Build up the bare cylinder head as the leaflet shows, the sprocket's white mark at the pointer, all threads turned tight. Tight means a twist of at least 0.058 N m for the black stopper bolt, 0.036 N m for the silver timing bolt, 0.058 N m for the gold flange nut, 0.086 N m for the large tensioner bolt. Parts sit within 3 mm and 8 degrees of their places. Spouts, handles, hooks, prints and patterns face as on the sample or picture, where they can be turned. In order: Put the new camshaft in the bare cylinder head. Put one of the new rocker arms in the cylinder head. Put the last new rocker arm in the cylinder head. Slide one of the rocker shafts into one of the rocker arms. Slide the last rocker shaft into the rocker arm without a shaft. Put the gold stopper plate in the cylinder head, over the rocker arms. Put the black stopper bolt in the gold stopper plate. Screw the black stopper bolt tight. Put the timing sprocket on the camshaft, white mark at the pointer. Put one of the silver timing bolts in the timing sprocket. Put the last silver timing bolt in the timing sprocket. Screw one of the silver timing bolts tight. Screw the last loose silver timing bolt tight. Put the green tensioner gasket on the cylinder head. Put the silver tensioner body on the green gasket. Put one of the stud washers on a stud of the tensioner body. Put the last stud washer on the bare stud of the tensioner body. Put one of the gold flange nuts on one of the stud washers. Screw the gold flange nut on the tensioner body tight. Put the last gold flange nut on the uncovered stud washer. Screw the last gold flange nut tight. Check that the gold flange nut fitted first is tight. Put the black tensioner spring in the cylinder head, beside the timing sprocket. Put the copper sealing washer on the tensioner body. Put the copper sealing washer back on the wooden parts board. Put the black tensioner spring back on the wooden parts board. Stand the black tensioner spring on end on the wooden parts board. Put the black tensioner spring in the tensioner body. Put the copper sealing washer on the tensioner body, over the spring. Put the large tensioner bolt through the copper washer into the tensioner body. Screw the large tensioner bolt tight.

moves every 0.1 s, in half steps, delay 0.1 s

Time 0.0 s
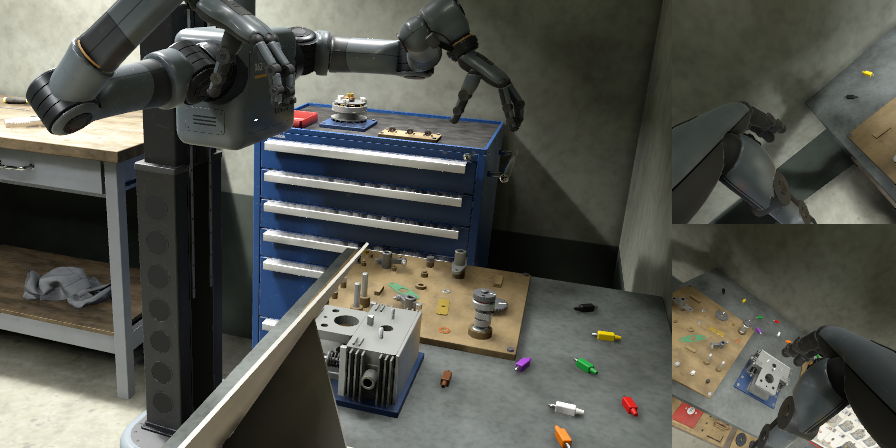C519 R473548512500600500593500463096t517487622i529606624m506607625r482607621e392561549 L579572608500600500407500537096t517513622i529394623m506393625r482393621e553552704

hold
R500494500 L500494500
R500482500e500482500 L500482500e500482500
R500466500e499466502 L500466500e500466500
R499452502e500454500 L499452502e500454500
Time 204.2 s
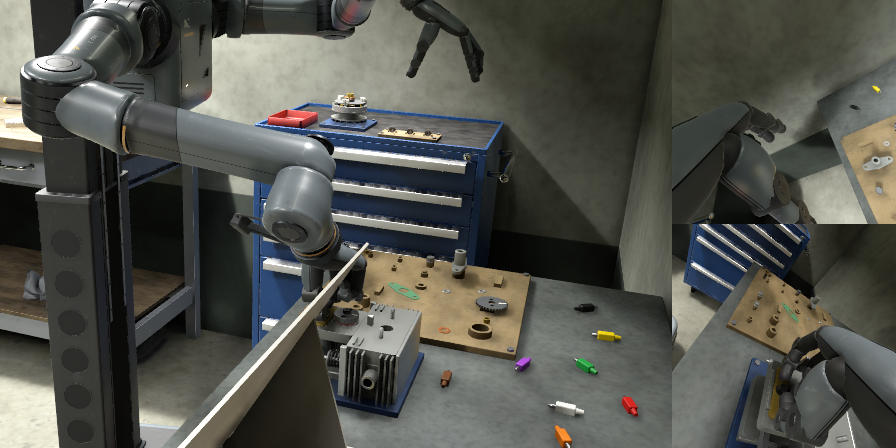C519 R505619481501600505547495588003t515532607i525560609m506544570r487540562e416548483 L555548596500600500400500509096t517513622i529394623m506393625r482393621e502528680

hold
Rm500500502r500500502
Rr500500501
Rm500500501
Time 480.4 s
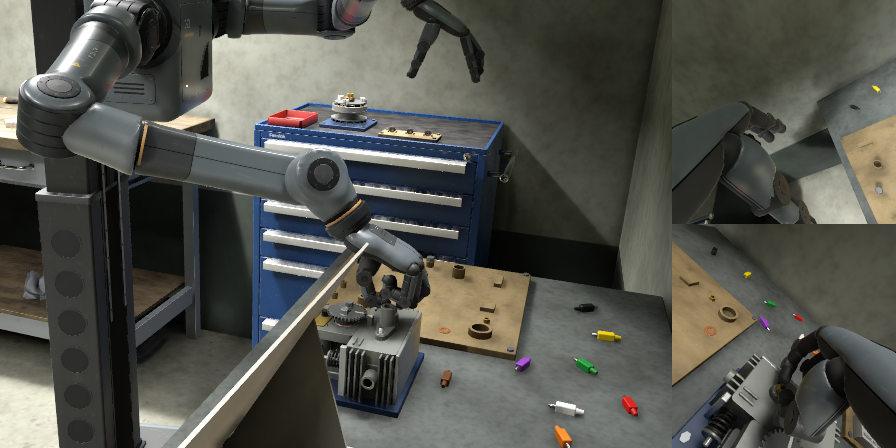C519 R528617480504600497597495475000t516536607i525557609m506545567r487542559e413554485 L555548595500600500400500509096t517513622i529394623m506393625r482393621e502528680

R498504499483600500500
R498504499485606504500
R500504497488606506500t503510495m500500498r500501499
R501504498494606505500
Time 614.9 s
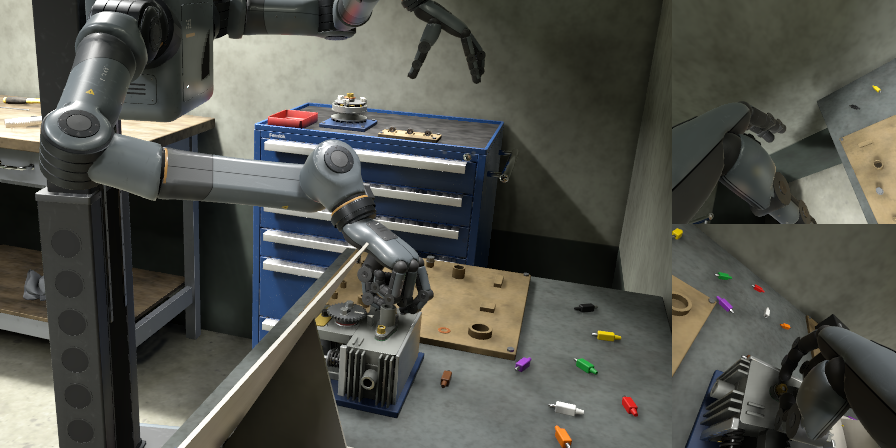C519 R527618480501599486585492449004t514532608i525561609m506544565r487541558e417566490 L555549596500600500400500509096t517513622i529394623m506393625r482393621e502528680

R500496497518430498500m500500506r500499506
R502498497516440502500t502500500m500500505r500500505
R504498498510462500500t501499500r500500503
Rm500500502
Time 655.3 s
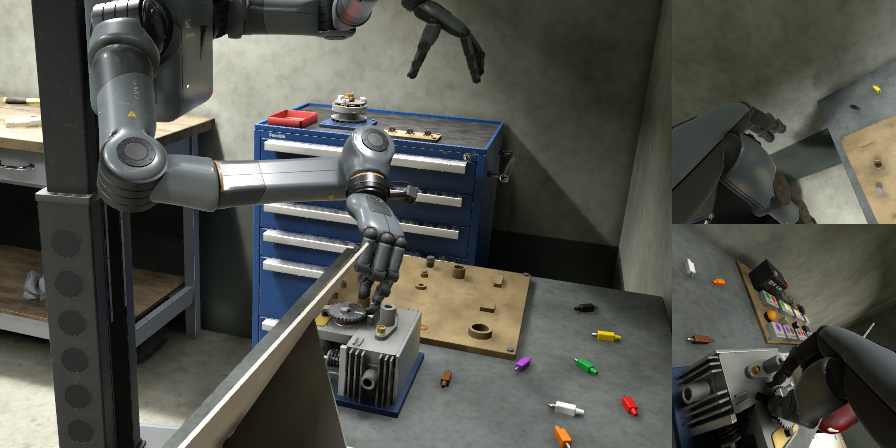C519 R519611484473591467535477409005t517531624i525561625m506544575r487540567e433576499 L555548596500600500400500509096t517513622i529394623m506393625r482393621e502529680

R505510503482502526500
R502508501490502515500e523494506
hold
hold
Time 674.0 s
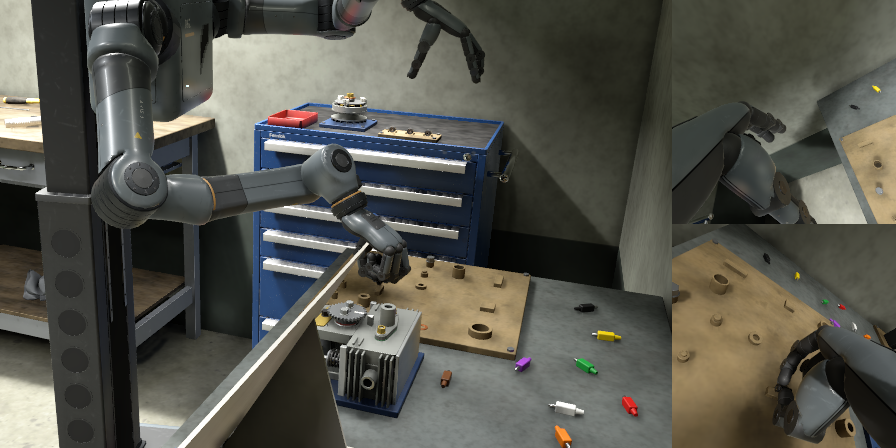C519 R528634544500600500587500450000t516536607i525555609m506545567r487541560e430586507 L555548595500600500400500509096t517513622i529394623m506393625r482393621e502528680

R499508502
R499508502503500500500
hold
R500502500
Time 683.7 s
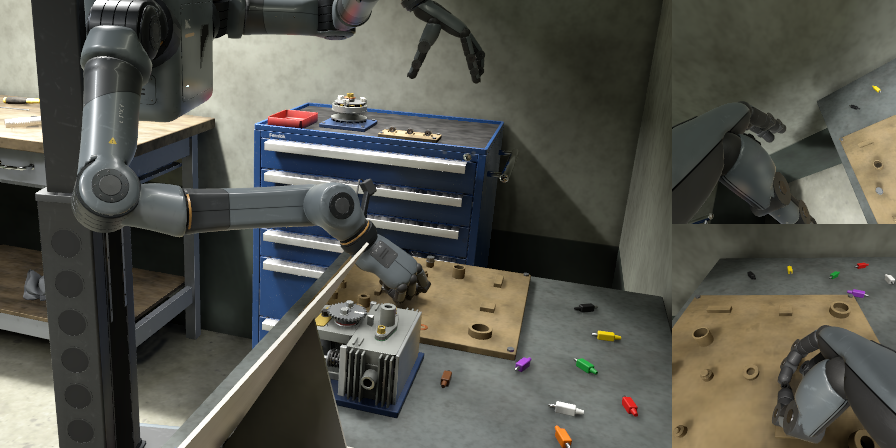C519 R537637543519583553581518444000t517536607i525556609m506545564r487542557e420588509 L555548596500600500400500509096t517513622i529394623m506393625r482393621e502529680

R500500497
R500500497
hold
hold
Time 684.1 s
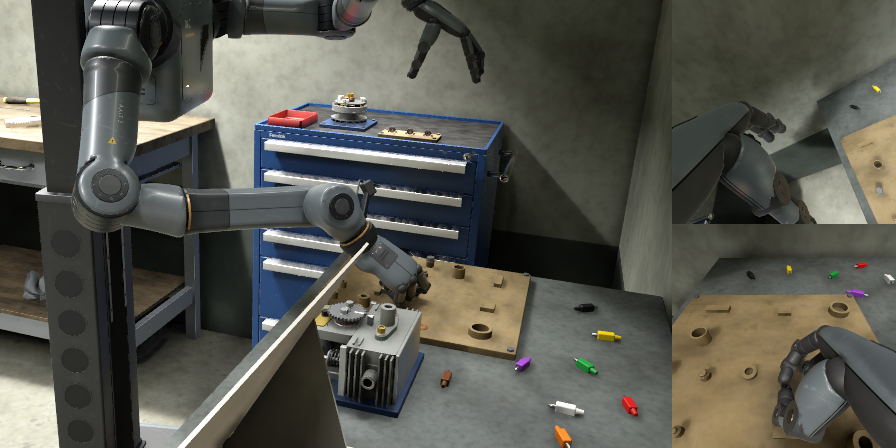C519 R537637542519583553581518444000t517536607i525556609m506545564r487542557e420588509 L555548595500600500400500509096t517513622i529394623m506393625r482393621e502529680

hold
hold
R498502499t500503499i499495497m500500499r500501500
hold
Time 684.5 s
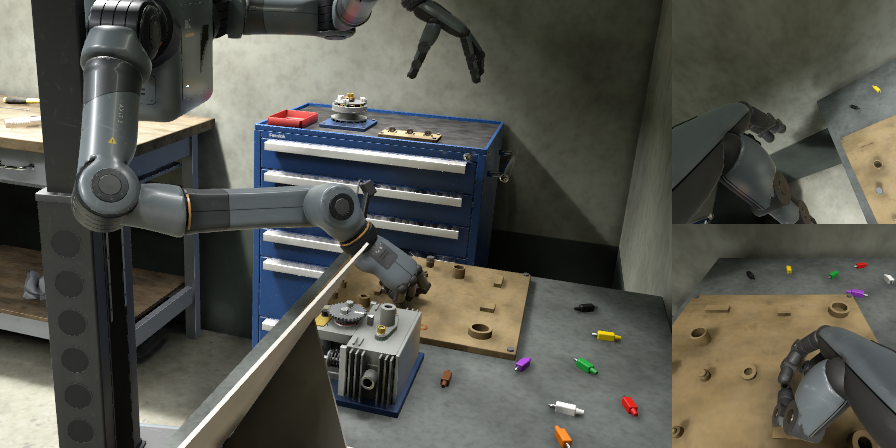C519 R537637542519583553581518444000t517536607i525556609m506545564r486542557e420588509 L555548595500600500400500509096t517513622i529394623m506393625r482393621e502529680

R498502499
R500502497
hold
R498502499
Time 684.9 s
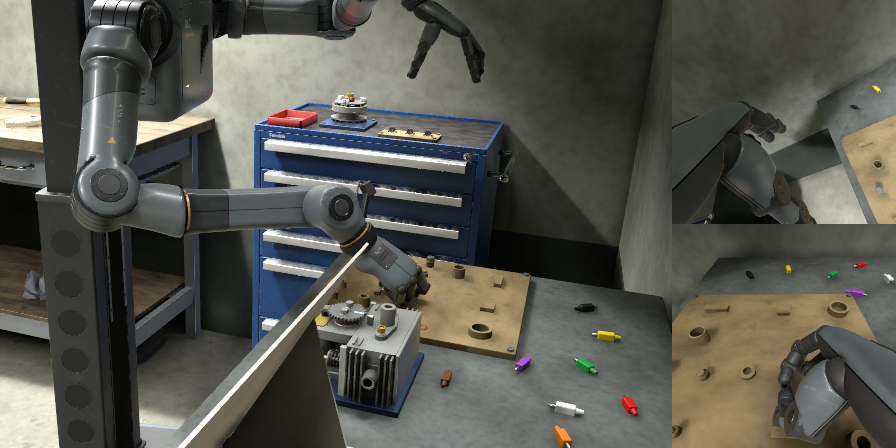C519 R537637542519583553581518444000t516536607i525555608m506545563r486543557e420588509 L555548596500600500400500509096t517513622i529394623m506393625r482393621e502529680

hold
hold
hold
hold
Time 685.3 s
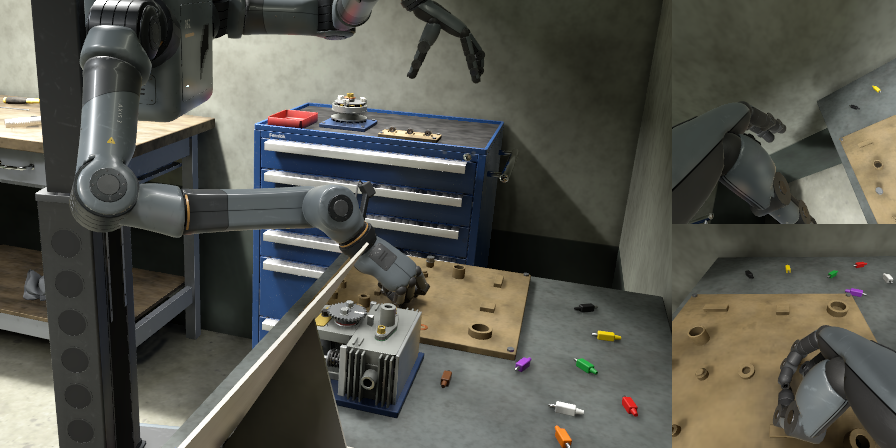C519 R537638542519583553581518444000t516535607i525555608m506545563r486543557e420588509 L555548596500600500400500509096t517513622i529394623m506393625r482393621e502529680

hold
R502502501
hold
Rt502505498i500497499
R500500500
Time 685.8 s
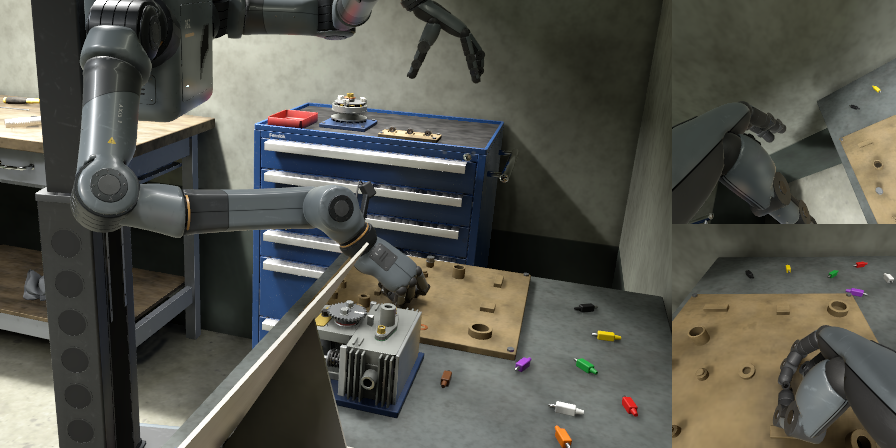C519 R537638542519583553581518444000t516535607i525555608m506545563r486543557e420588509 L555548596500600500400500509096t517513622i529394623m506393625r482393621e502529680

hold
Rt502503499i500498499
Rt500501500i500499500
Rt500499500i500501500
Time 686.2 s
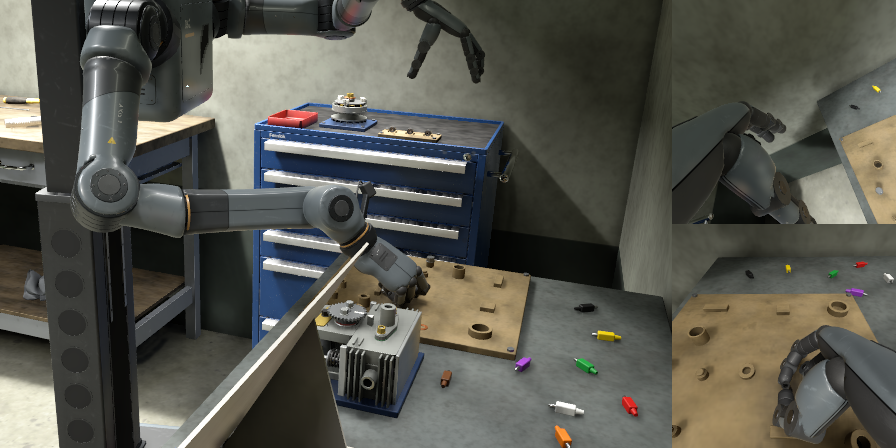C519 R537638542519583553581518444000t517535607i525555608m506545563r486543557e420588509 L555548595500600500400500509096t517513622i529394623m506393625r482393621e502529680

Rt500499500
Rt500498500i500502500
Rt500498500i500502500
hold
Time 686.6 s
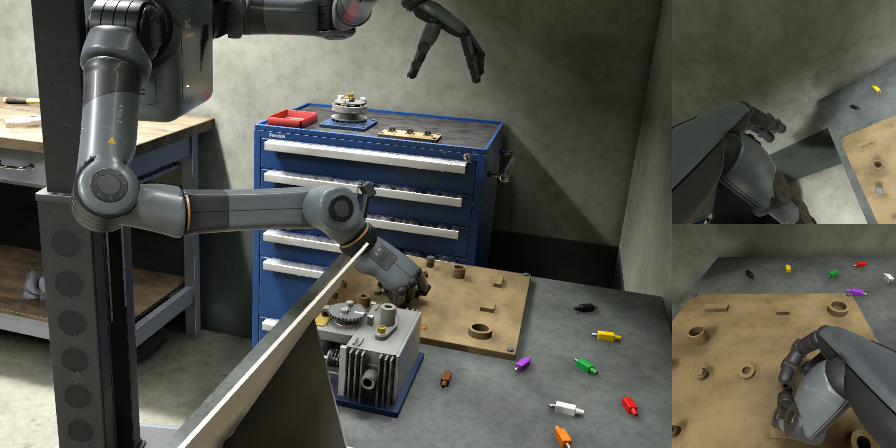C519 R537638542519583553581518444001t516533608i525557608m506545563r486543557e420588509 L555548595500600500400500509096t517513622i529394623m506393625r482393621e502529680

hold
hold
hold
hold
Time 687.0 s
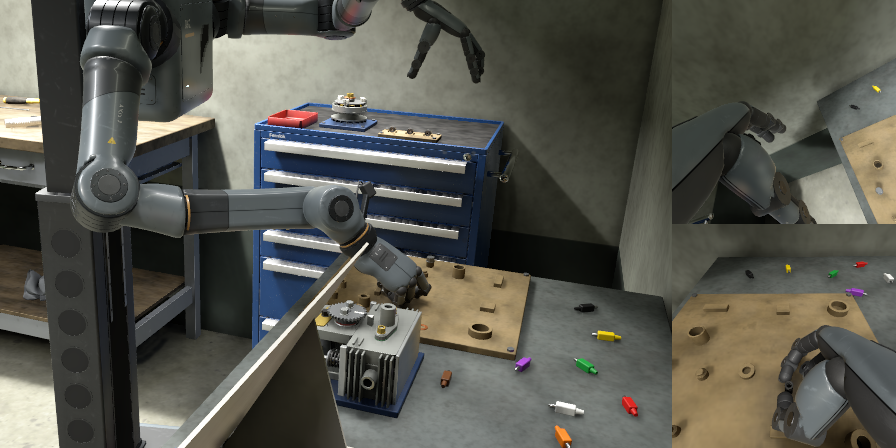C519 R537638542519583553581518444003t516532608i525558608m506545563r486543557e420588509 L555548595500600500400500509096t517513622i529394623m506393625r482393621e502529680

hold
Rt500499500i500502500
R500496500t500498500
R500492500
R500486500497498500500i500502500m500499503r500499503
R500484500492498501500t501499500m500500506r500498506
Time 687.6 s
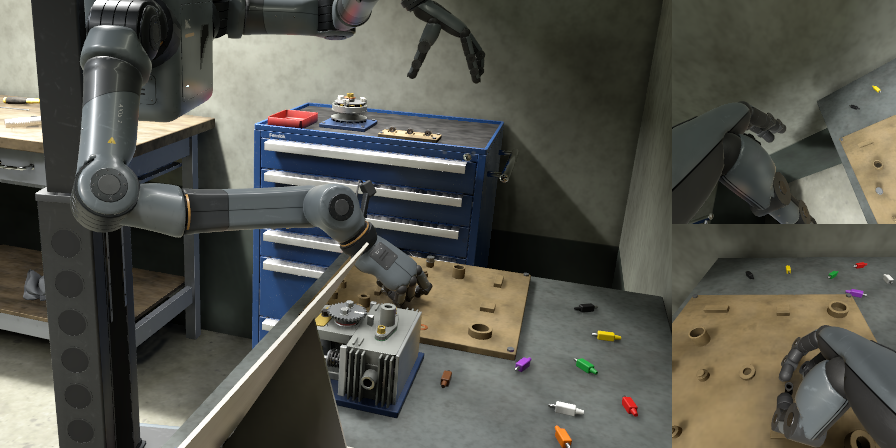C519 R537637542519583553581518444005t516531607i525560608m506545563r486543557e420588509 L555548595500600500400500509096t517513622i529394623m506393625r482393621e502529680

R500484500478496507500i500502500m500500506r500498507
R500484500466494510500i500501501m500500506r500499506
R501486498460492511500m500500505r500499504
R501488498458490512500m500500505
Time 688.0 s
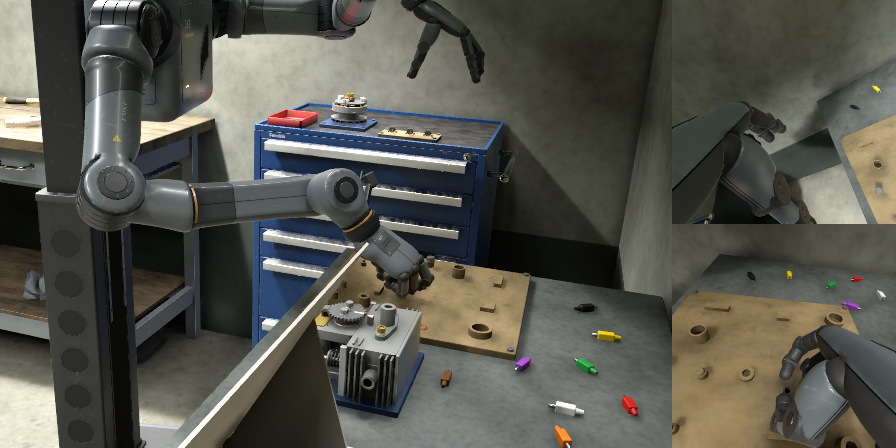C519 R537634541514590540582513444007t517530607i525562608m506544570r487541564e423587507 L555548595500600500400500509096t517513622i529394623m506393625r482393621e502529680

R500490500456490513500m500500503e548486495
R500490500459492513500
R500492500466494510500
R500496500475496507500
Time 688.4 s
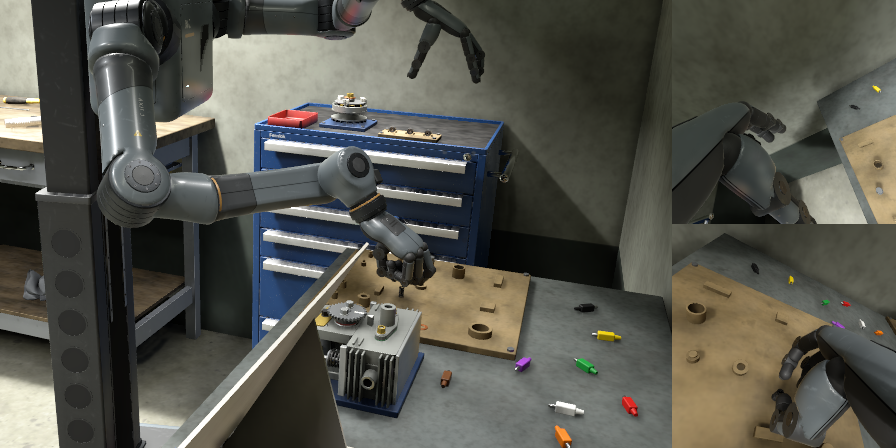C519 R537632540503599511585503447007t517530607i525562609m506544575r487540566e433585507 L555548596500600500400500509096t517513622i529394623m506393625r482393621e502529680

R500498500488498504500
hold
hold
hold
R499504502
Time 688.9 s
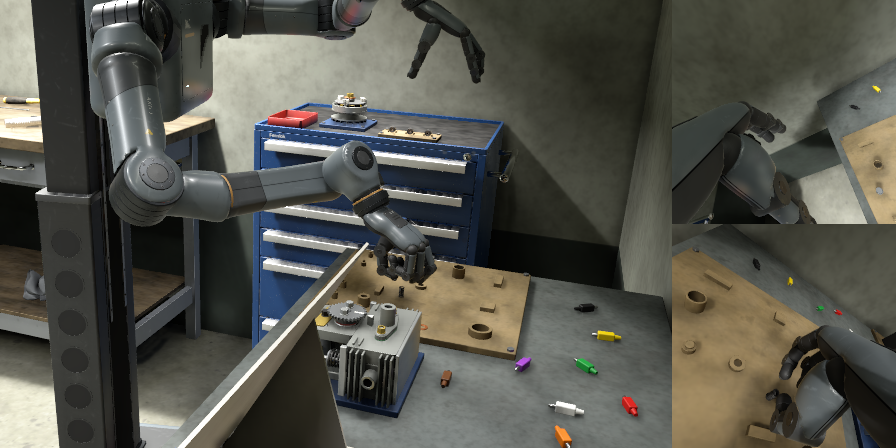C519 R537631539500600500586500448007t517530607i525562609m506544575r487540566e436584507 L555548595500600500400500509096t517513622i529394623m506393625r482393621e502529680

R499508502
R497516500
R497520500
R498518499
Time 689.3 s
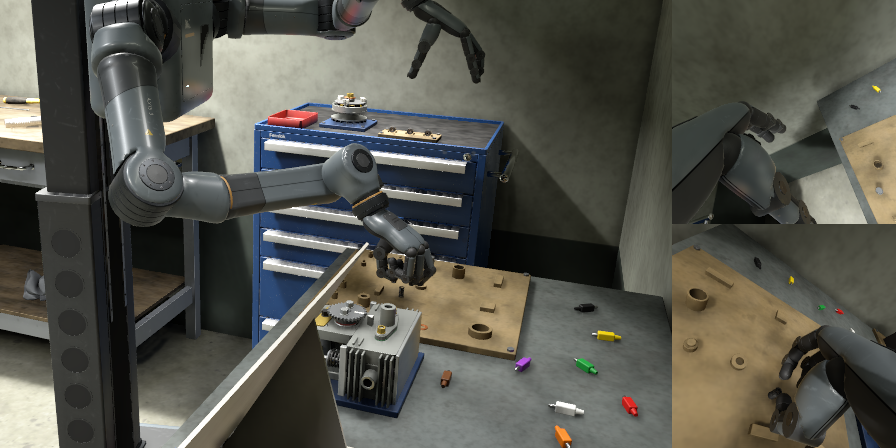C519 R537633540500600500586500448007t517530607i525562609m506544575r487540566e436585508 L555548596500600500400500509096t517513622i529394623m506393625r482393621e502529680

R500512500
hold
hold
hold
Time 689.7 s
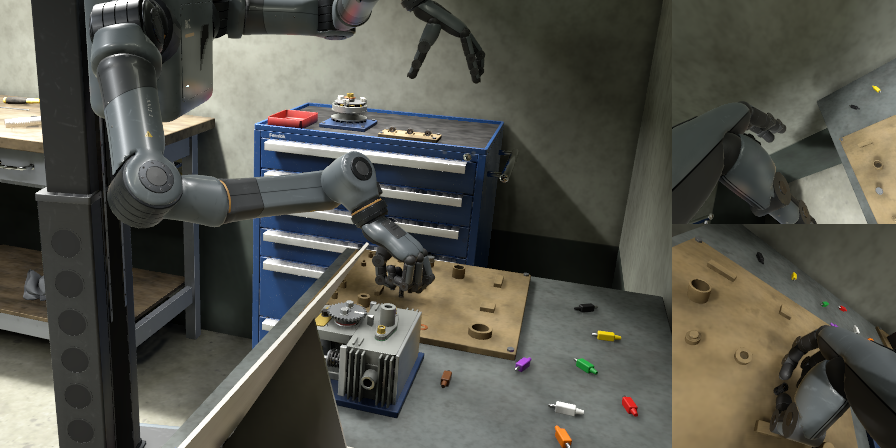C519 R536636540500600500586500448007t517530607i525562609m506544575r487540566e435585508 L555548596500600500400500509096t517513622i529394623m506393625r482393621e502529680

Rt501503500i500497500
Rt500505500i499495500
Ri499495500
Rt500503500i500495500
Rt500502500i499495500
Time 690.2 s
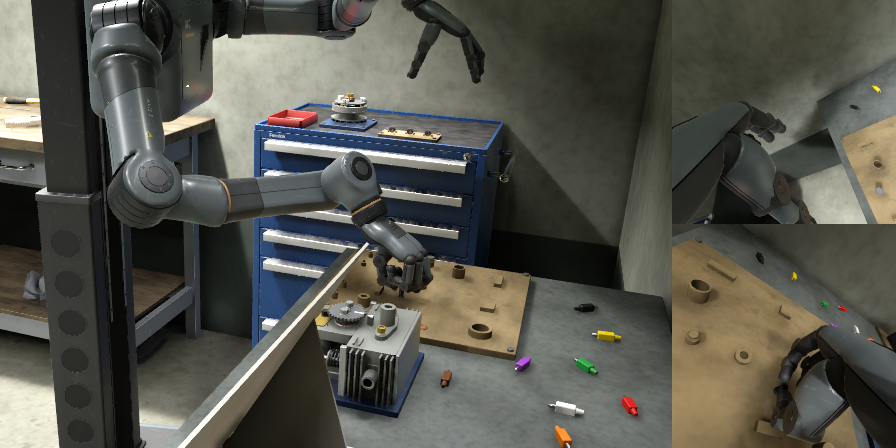C519 R536636540500600500586500448001t517534607i525558609m506544575r487540566e435585508 L555548595500600500400500509096t517513622i529394623m506393625r482393621e502529680

Rt500498500i500499499
Rt501501499i500498498m500500499
Rt501504498i500497497m500500497r500500497
Rt501504498
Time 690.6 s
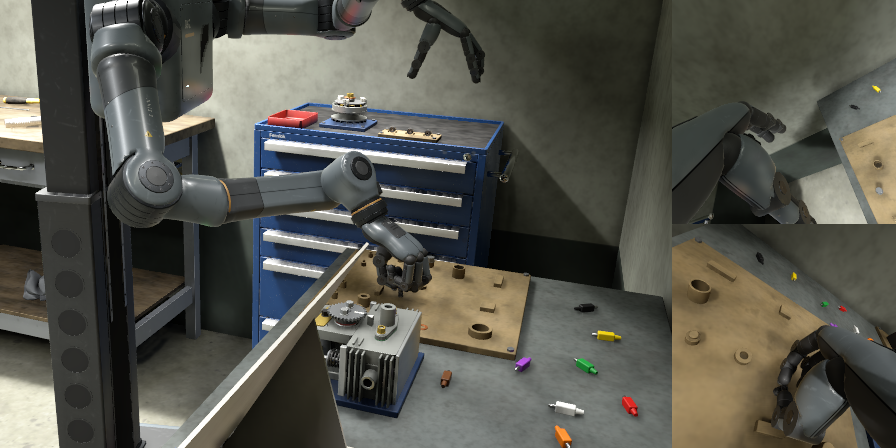C519 R536636540500600500586500448000t517533608i525555609m506544575r487540566e435585508 L555548596500600500400500509096t517513622i529394623m506393625r482393621e502529680

Rt501504498i500496498m500500497r500500497
Rm500500497r500500497
Rm500500497r500500497
Rm500500497r500500497
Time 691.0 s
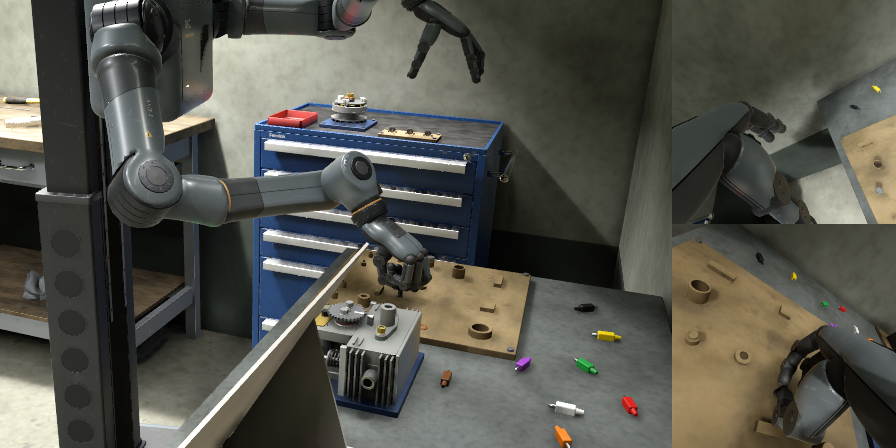C519 R536636540500600500586500448000t517535606i525555608m506544571r487540562e435585508 L555548596500600500400500509096t517513622i529394623m506393625r482393621e502529680

R500498500
R500496500t500503499m500500497r500501497
R500488500
R500482500t500504499m500500497
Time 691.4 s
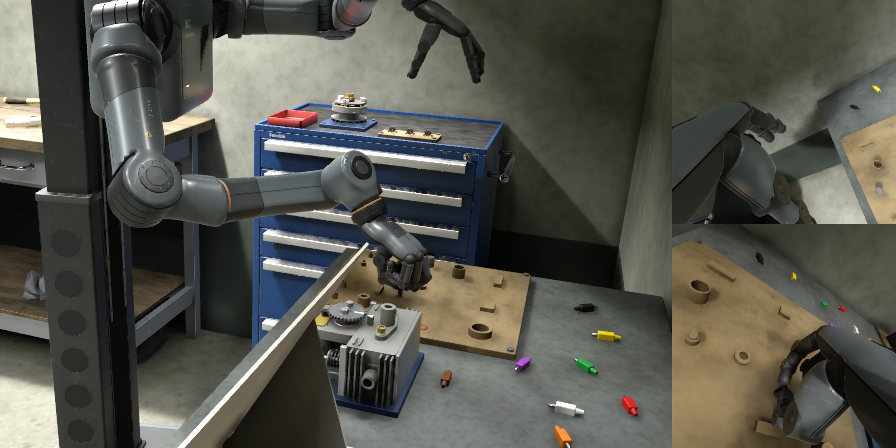C519 R536635540500600500586500448000t517535607i525555609m506544567r487540559e435585508 L555548595500600500400500509096t517513622i529394623m506393625r482393621e502529680

R500482500r500501499
R500488500
R500494500
hold
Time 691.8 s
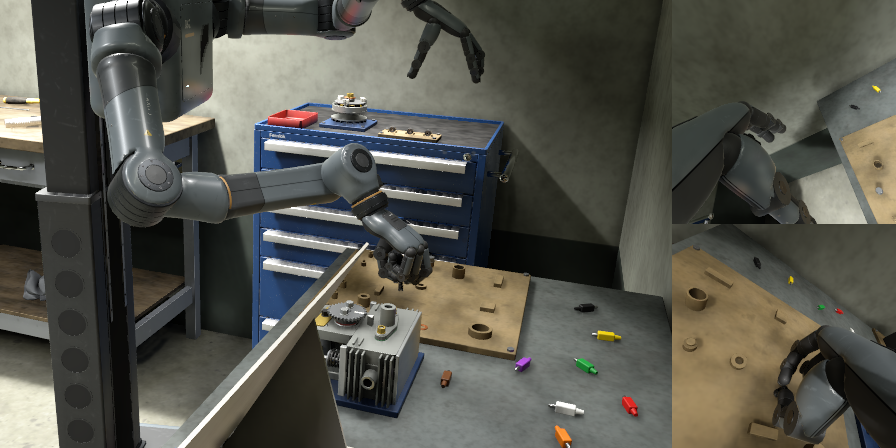C519 R536632539500600500586500448000t517535607i525555609m506544564r487542557e435585508 L555548596500600500400500509096t517513622i529394623m506393625r482393621e502529680

hold
R500488500500498500500
R500474497
R498452486500496500500e501478478
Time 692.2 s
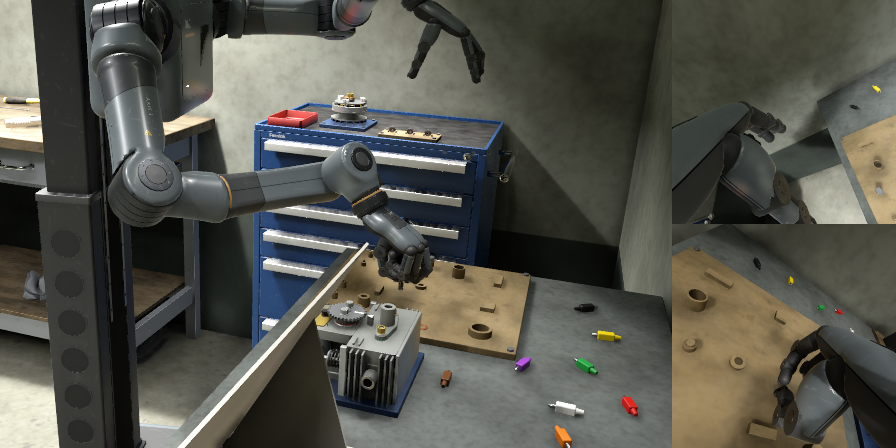C519 R536631539500600500586500449000t517535607i525555609m506544564r487542557e435584507 L555548595500600500400500509096t517513622i529394623m506393625r482393621e502529680

R496432475500492500500
R493424458502490501500
R490430444500490503500
R489438429500490503500
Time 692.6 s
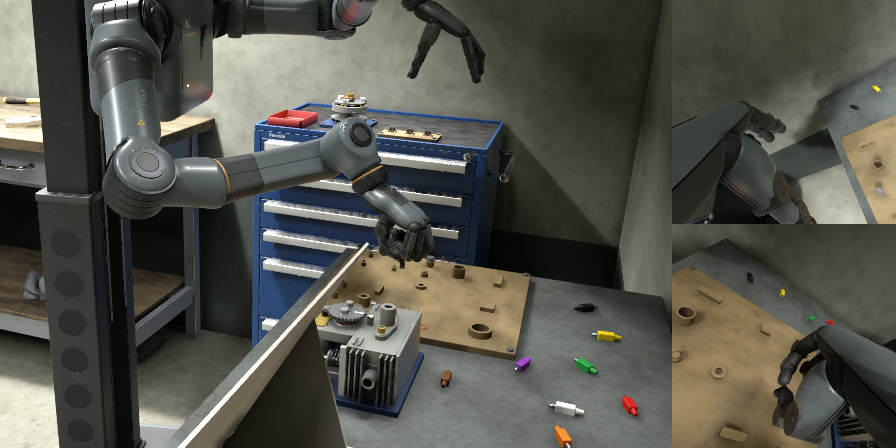C519 R536618534500600501588500453000t517535607i525555609m506544564r487542557e434579501 L555548596500600500400500509096t517513622i529394623m506393625r482393621e502528680

R486450419502490501500
R485460414500490500500
R484470408500488500500
R485478406499490502500
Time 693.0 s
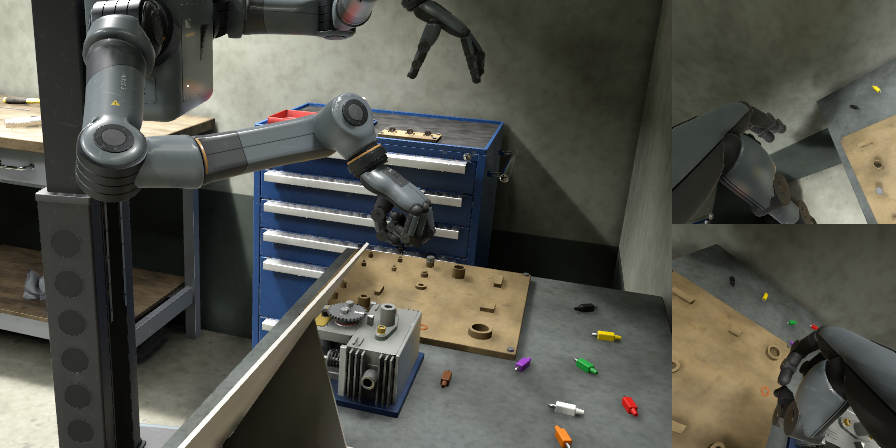C519 R533607517499600501592501460000t517535607i525555609m506544564r487542557e426570493 L555548595500600500400500509096t517513622i529394623m506393625r482393621e502528680

R485482404499490502500e462454473
R485486406502490501500
R486490405502490501500
R485496404500490500500
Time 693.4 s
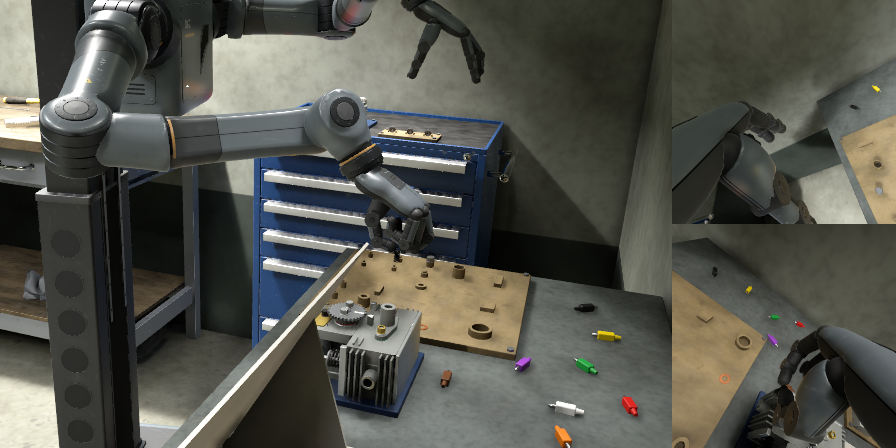C519 R529603497498600501595503468000t517535607i525555609m506544564r487542557e418561488 L555549595500600500400500509096t517513622i529394623m506393625r482393621e502529680

R484504408499490502500
R487514422499492502500
R492522443500494500500
R494522467
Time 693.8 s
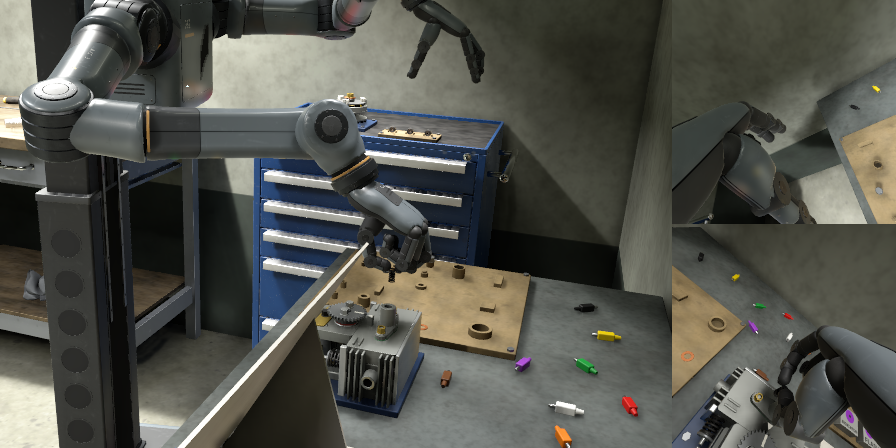C519 R526604478497600501597504475000t517535607i525555609m506544564r487542557e414556486 L555548595500600500400500509096t517513622i529394623m506393625r482393621e502529680

R498516486
R500510497
hold
hold
